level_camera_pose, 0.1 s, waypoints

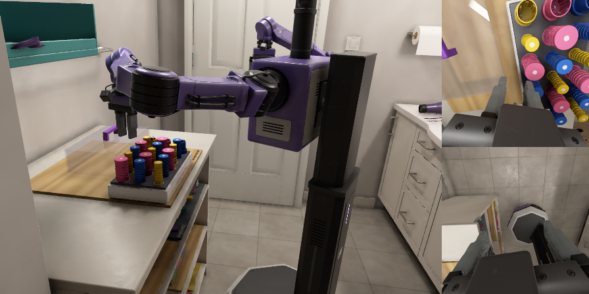R 196 204 1519, 0 100 0, 100 0 1, 94. L -277 319 966, 1 100 -1, 87 -1 -48, 31. Camera 1266, 1 34 94, 100 -4 0
R549551630500600500600500501094 L431580492501600499587499452031

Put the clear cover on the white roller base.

L425581503500600500592500462031
